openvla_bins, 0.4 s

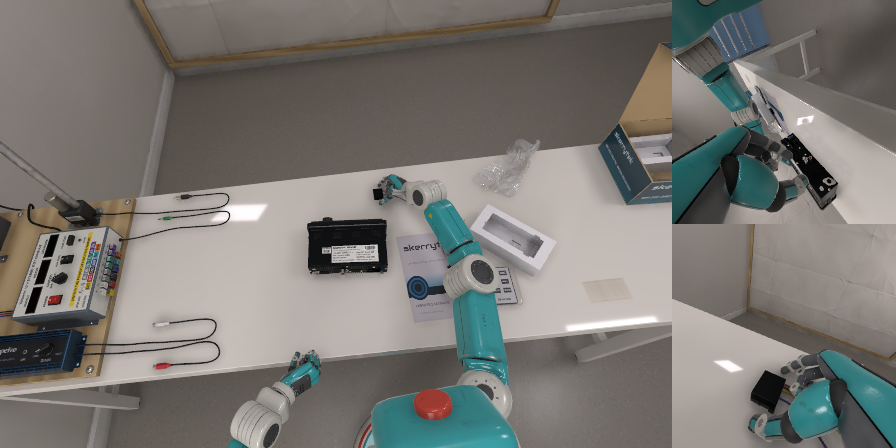R 116 -80 951, -56 40 73, -1 -88 48, 30, tips 10 3 82, 10 58 83, 4 29 49, -7 26 43, -14 26 39. L -59 253 710, -10 -46 88, -99 9 -7, 10, tips 10 -17 82, 10 -45 82, 4 -29 49, -7 -26 44, -14 -26 40. Camera 808, -7 -49 -87

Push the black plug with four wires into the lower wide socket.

128 128 128 128 128 128 90 128 133 128 128 123 128 128 128 128 128 128 128 128 128 128 128 128 128 128 128 128 40 128 128 128 128 128 128 128 128 128 128 128 128 128 128 128
